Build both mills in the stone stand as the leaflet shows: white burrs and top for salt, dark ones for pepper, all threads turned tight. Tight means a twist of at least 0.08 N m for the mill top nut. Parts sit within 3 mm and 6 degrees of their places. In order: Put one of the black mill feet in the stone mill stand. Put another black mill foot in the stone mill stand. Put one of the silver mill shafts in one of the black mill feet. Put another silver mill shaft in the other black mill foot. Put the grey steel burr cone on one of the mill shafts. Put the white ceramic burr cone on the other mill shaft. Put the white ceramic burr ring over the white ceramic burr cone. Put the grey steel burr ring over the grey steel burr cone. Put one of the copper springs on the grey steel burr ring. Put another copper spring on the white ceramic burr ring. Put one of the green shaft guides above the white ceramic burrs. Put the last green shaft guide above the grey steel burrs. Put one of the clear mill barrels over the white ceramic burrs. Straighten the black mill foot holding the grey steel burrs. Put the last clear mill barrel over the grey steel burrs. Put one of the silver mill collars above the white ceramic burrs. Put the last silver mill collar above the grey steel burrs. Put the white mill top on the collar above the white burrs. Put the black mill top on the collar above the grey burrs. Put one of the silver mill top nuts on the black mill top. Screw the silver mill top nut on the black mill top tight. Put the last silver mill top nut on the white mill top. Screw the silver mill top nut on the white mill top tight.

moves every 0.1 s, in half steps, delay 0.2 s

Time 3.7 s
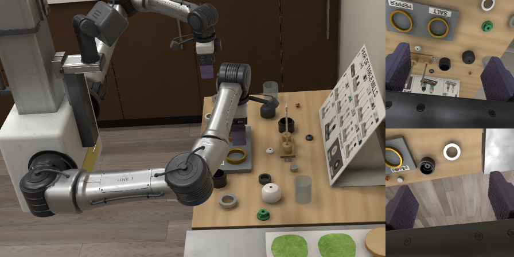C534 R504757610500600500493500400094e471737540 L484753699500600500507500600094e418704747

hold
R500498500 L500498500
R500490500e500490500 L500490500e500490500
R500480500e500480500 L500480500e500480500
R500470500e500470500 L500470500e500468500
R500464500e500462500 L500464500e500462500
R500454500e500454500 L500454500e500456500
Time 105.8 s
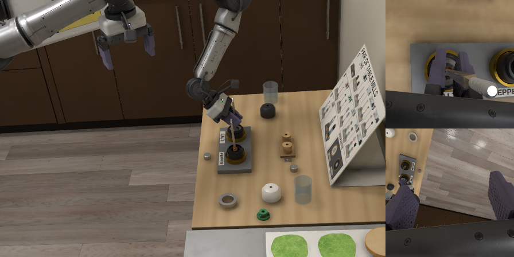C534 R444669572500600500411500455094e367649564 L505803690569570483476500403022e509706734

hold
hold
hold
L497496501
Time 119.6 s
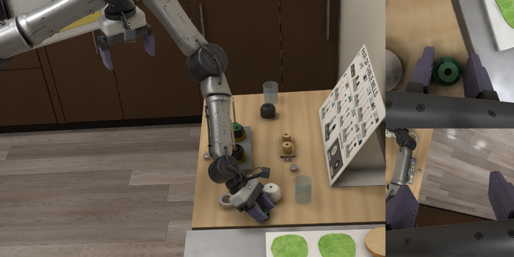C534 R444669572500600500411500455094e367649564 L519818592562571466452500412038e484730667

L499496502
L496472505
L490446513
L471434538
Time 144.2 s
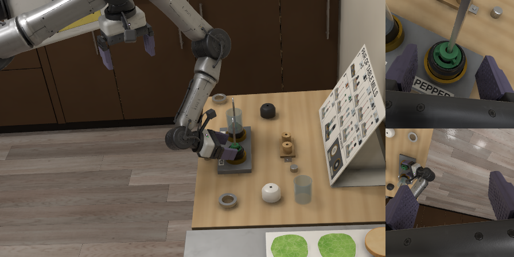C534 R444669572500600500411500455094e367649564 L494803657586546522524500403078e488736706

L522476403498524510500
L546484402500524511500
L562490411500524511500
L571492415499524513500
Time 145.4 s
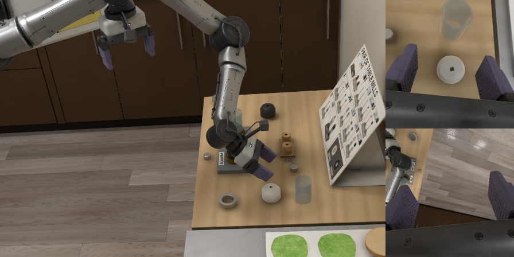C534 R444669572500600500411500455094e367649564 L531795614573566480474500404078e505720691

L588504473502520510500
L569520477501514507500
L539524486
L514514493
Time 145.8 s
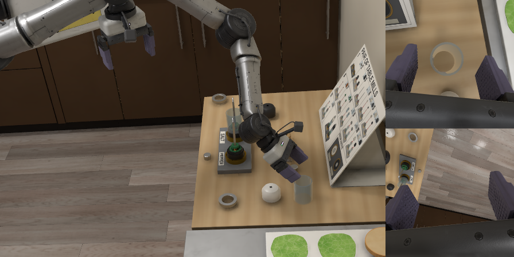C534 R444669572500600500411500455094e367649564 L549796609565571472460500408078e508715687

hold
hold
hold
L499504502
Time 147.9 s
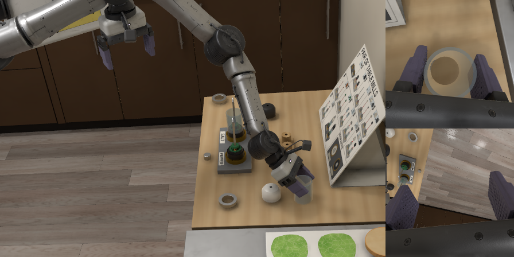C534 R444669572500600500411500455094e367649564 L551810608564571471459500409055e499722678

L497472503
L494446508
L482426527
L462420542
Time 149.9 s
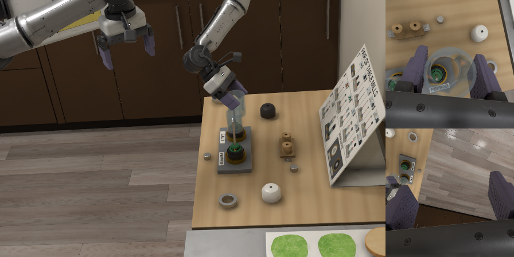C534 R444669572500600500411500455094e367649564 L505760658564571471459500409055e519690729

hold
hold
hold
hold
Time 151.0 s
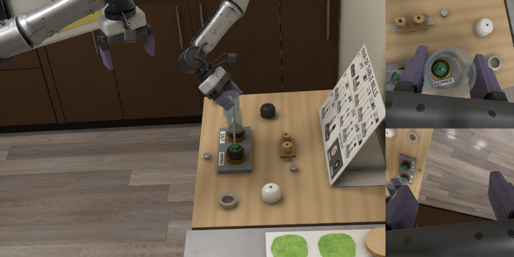C534 R444669572500600500411500455094e367649564 L503761659564571471459500409055e519690729

L497574501
L497584501
L497590501502500501500
L497588501
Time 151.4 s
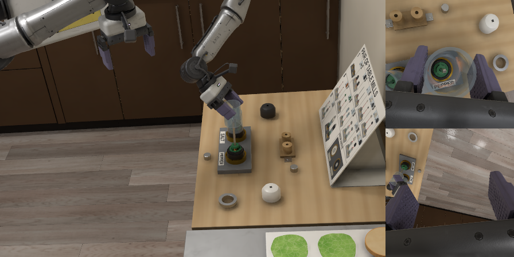C534 R444669572500600500411500455094e367649564 L504775659565571471459500409055e517698727

L497580501
L500570500
L500550500
L499534502
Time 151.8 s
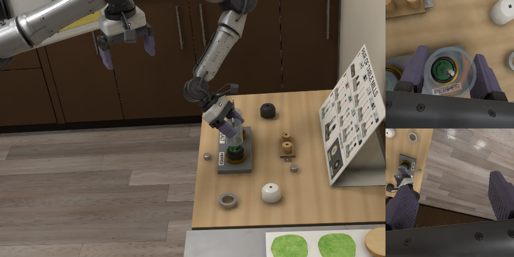C534 R444669572500600500411500455094e367649564 L503792659564571471459500409055e512707723

L499522502
L500518500
L501510498
L500504500
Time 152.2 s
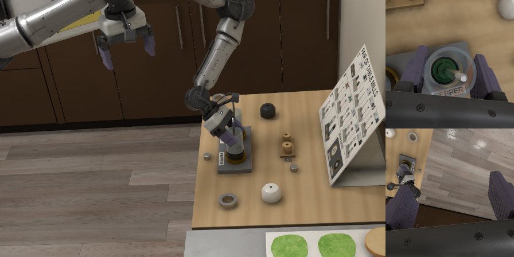C534 R444669572500600500411500455094e367649564 L503797660564571471459500409055e510711722

hold
hold
L500500500
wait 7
L500500500500500500523
hold
hold
hold
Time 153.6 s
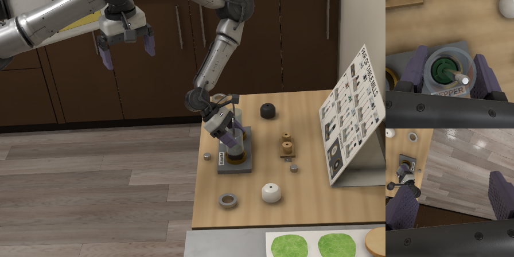C534 R444669572500600500411500455094e367649564 L503798659564571471459500409055e510711722

hold
hold
hold
hold
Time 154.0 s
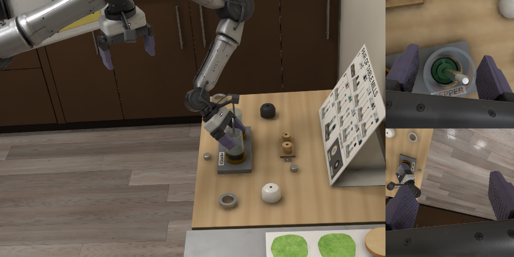C534 R444669572500600500411500455094e367649564 L503798659564571471459500409078e510711722

L495496502
L481480509
L463464521
L448454541
L437456560500498500500
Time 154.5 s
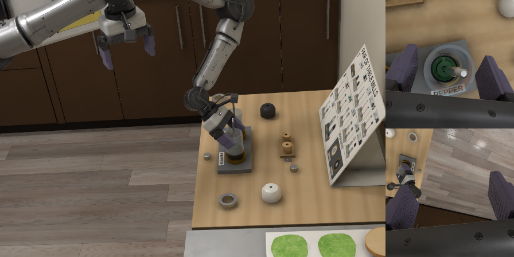C534 R444669572500600500411500455094e367649564 L501795661564571471459500409078e510710724

L441472581501490498500
L449492593500480500500
L456508603500474500500
L461516605500472500500
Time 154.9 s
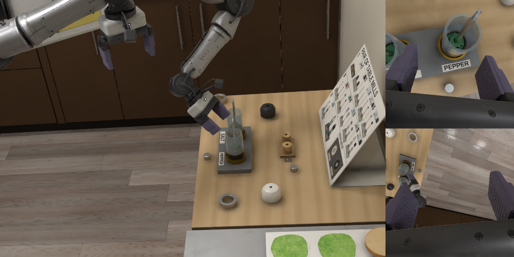C534 R444669572500600500411500455094e367649564 L489788674566571474463501407078e509709731

L467522608501472498500
L476524607501472498500
L484524608500472500500e486500529
L492524610500472500500
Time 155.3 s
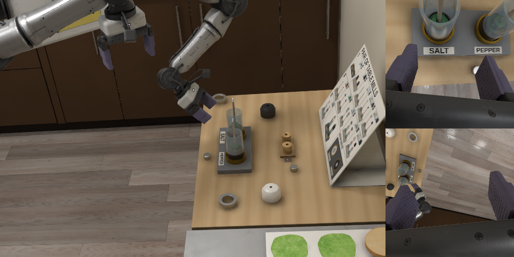C534 R444669572500600500411500455094e367649564 L481791695570571487482500402078e504711738

L502522612500472500500
L508524612500474500500
L516522609500474500500
L522522605502472501500
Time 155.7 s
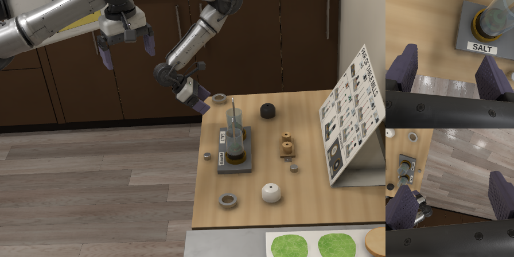C534 R444669572500600500411500455094e367649564 L480796718571571501502500400078e502708745

L528522606502472501500
L530522607500472500500
L530520607500472500500
L532522599500474500500
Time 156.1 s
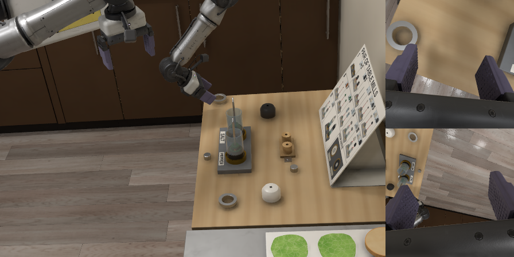C534 R444669572500600500411500455094e367649564 L485801740569571515521500402078e502704750

L536530574502482501500
L534532543
L521522518
hold
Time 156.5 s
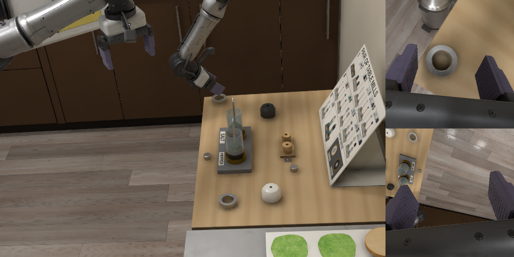C534 R444669572500600500411500455094e367649564 L491806758566570525535500406078e501703752

hold
hold
hold
L501518498
L501536498
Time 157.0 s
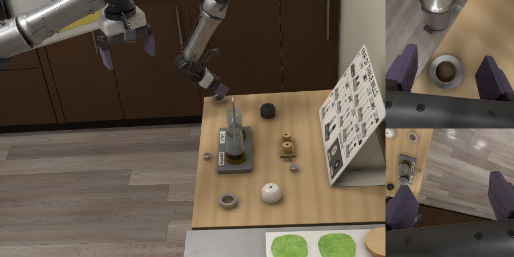C534 R444669572500600500411500455094e367649564 L493808759566571525535500406078e501703752

L498544495
L497538497
L499524497
hold
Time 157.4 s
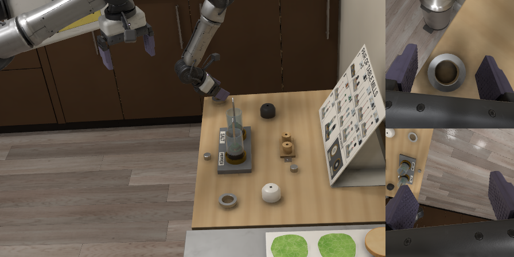C534 R444669572500600500411500455094e367649564 L493815759566571525535500406078e497709751

hold
hold
L500500500500498500467
hold
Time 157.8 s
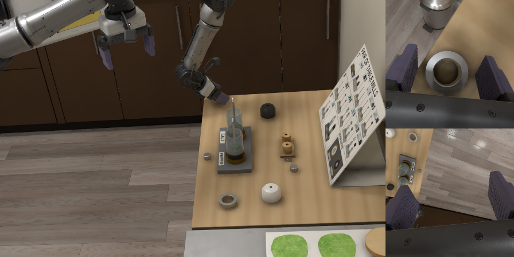C534 R444669572500600500411500455094e367649564 L493817759566571525535500406078e496710751

hold
hold
hold
hold
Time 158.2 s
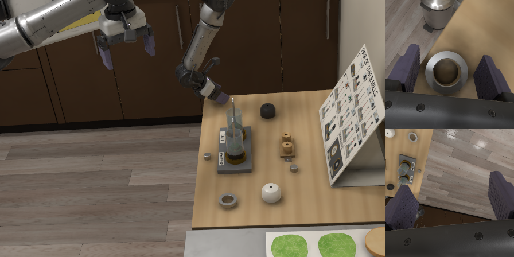C534 R444669572500600500411500455094e367649564 L493817759566571526536500407064e496710751

hold
hold
L501486498500502500500
L502460496500504500500
L504436480500508500500e537456496
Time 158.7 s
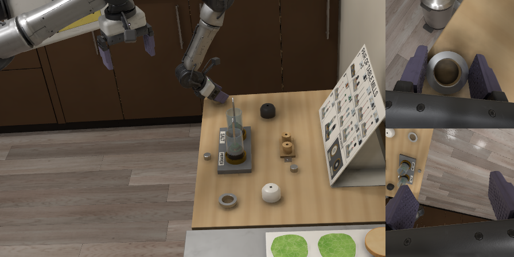C534 R444669572500600500411500455094e367649564 L493817759566571526536500407055e497709751

L508424456498514499500
L510422432498516499500
L509420428500518500500
L511422424500520500500
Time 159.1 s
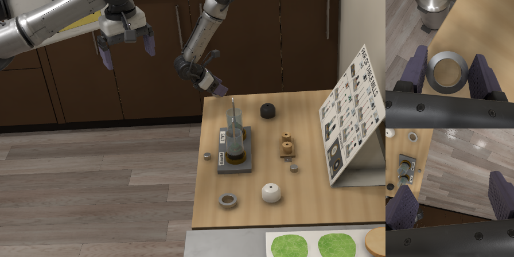C534 R444669572500600500411500455094e367649564 L494804752568571521529500404055e505699750

L512424422500520500500
L511426418501518498500
L513428414499518497500
L512434412498518499500
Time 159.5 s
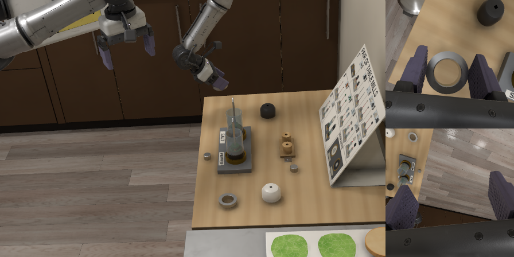C534 R444669572500600500411500455094e367649564 L496788737569571512517501401055e511689748

L512440407500520500500
L511448403500520500500
L513456399498520499500
L515464400498518499500
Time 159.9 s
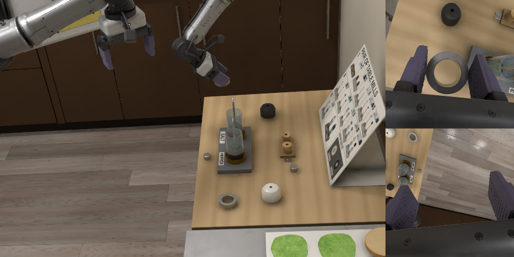C534 R444669572500600500411500455094e367649564 L498774719571571503503501400055e515682745

L516470398500518500500
L521482407500516500500
L527500427500514500500
L527510457498510499500
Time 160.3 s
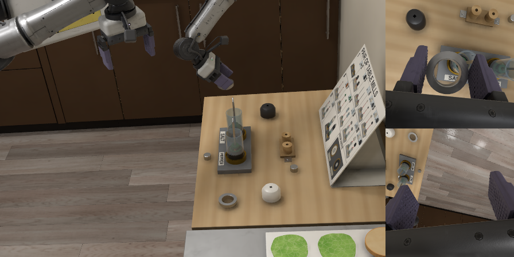C534 R444669572500600500411500455094e367649564 L501767698570571494490500400055e517682741

L515508480498506499500
hold
hold
hold
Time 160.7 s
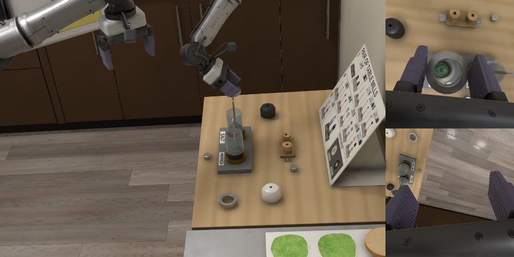C534 R444669572500600500411500455094e367649564 L506768690570570489485500401055e517684740

hold
hold
L499500502
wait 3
L499524502
L499550502
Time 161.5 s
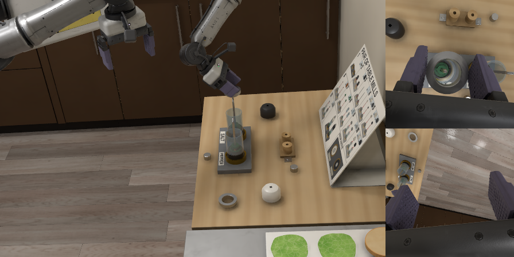C534 R444669572500600500411500455094e367649564 L506768690570570489485500401055e517683740

L497570501502500501500
L498572499
L500560500
L500544500
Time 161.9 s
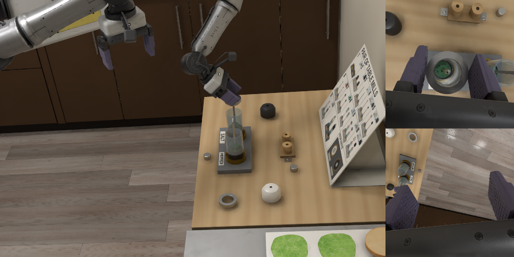C534 R444669572500600500411500455094e367649564 L506781690570571490485501401055e514693739

L502528501e496516489
L502520501
L501512498
hold
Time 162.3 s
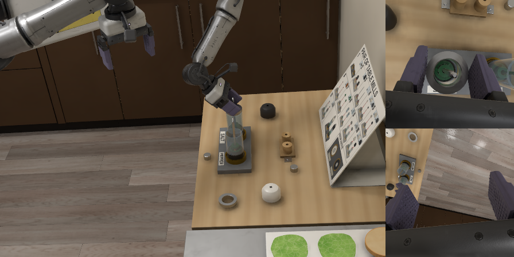C534 R444669572500600500411500455094e367649564 L506788690570571489485501401055e513697738

hold
L500500500
hold
hold
hold
L498500499500500500521
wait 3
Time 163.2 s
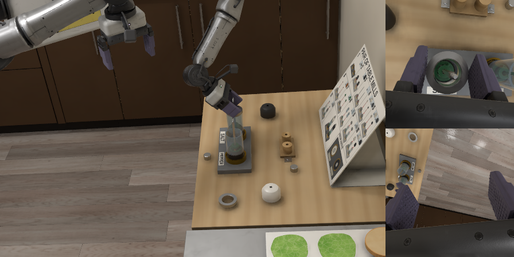C534 R444669572500600500411500455094e367649564 L506788690570571490485501401055e512698738

hold
hold
hold
hold
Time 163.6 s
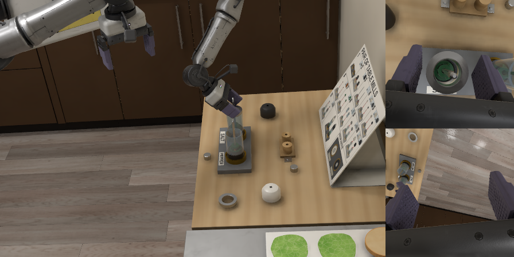C534 R444669572500600500411500455094e367649564 L506788690570571489485501401076e512698738

hold
L486484503
L465466505
L440456494
L424458474
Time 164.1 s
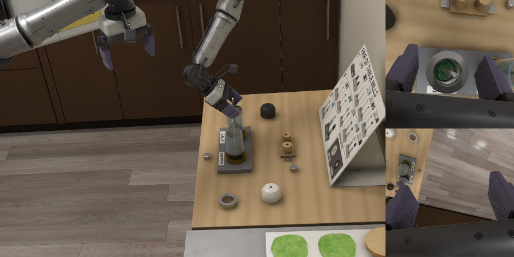C534 R444669572500600500411500455094e367649564 L504786691570571489485501401076e513697738

L424478443500502500500
L434502420500506500500
L448522404500510500500
L456534400500510500500
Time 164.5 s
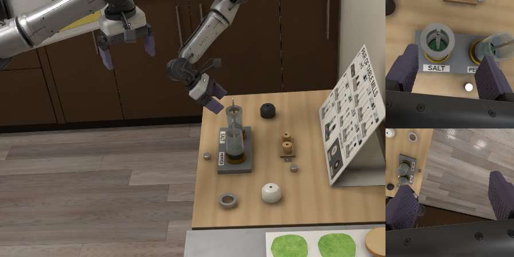C534 R444669572500600500411500455094e367649564 L490780683570571489483501401076e508707734

L467538399500510500500
L476538398498510499500
L488538397498512499500
L498538394500512500500e479538428
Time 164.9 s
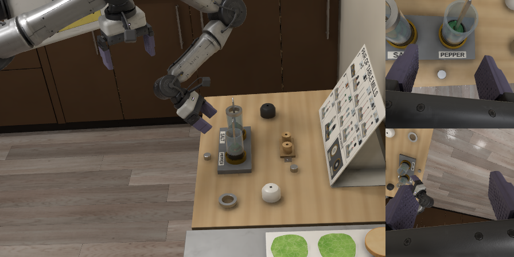C534 R444669572500600500411500455094e367649564 L482787663569571484477501403076e501722722

L508538395500510500500e483528427
L517536394499510502500
L522536398499510502500
L528534399499512502500
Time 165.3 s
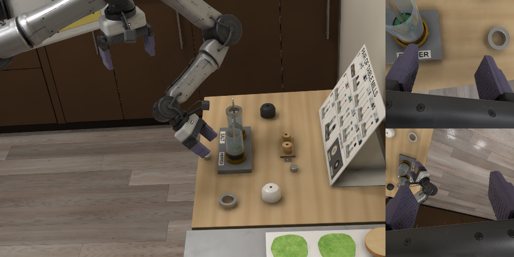C534 R444669572500600500411500455094e367649564 L482795641568570479469501405076e497728707

L532534401500512500500
L534534401500510500500
L534538421499508502500
L534538447
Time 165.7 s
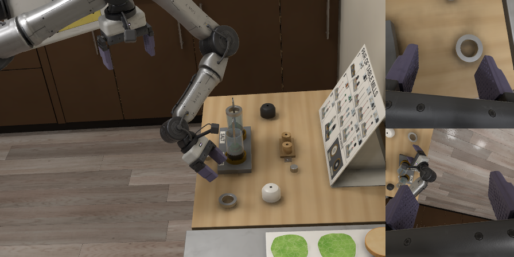C534 R444669572500600500411500455094e367649564 L488802620566570474462501407076e493731693

L527528477
hold
hold
L499500502
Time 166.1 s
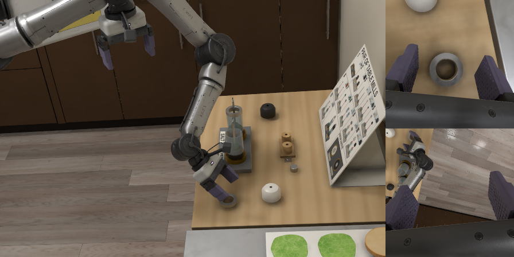C534 R444669572500600500411500455094e367649564 L494808611565571472460500408076e491732688

L500502500
L500516500
L498532499
L496542498
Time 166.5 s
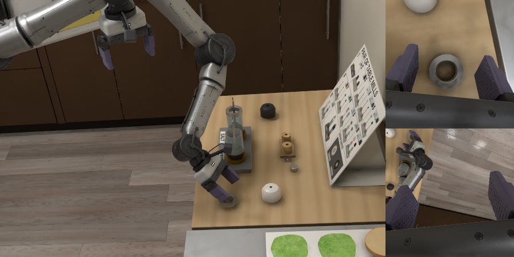C534 R444669572500600500411500455094e367649564 L494809611565571472460500409076e491732687

L498540499
L500528500
hold
hold
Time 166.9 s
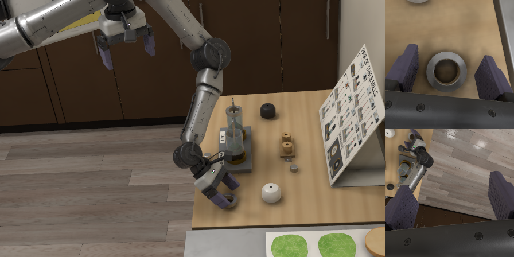C534 R444669572500600500411500455094e367649564 L494816610565571472460500409076e486735685

hold
L500500500498500499469
hold
hold
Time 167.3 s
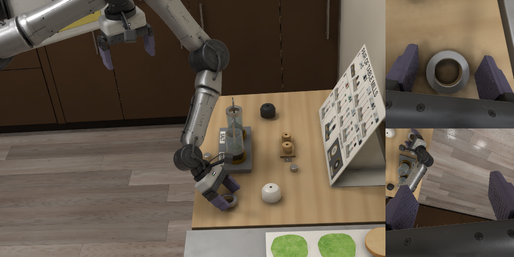C534 R444669572500600500411500455094e367649564 L494817610565571471460500409076e486735685

hold
hold
hold
L500490500
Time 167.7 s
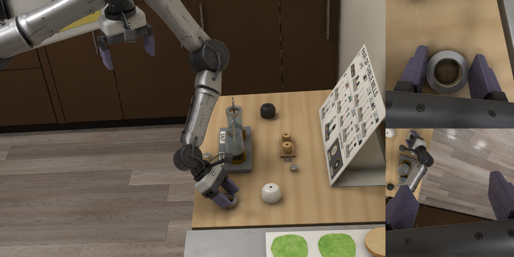C534 R444669572500600500411500455094e367649564 L494817610565570471460500409055e486735685

L499466502
L503440512
L509422530
L512416549e560460552
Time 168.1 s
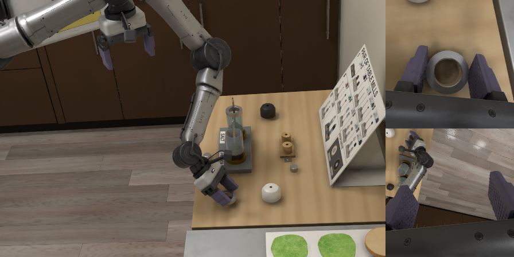C534 R444669572500600500411500455094e367649564 L494811611565571471460499409055e490733688

L512414558
L511414559
L513416560
L514418565
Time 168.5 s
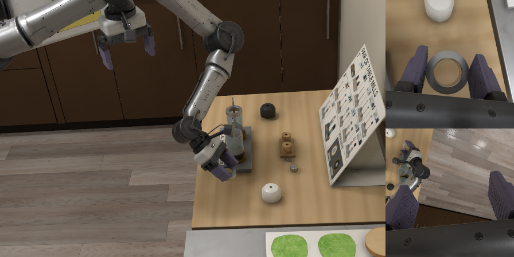C534 R444669572500600500411500455094e367649564 L496793622565571471459499409054e502724700

L516422568
L516426574
L516432579
L517442586
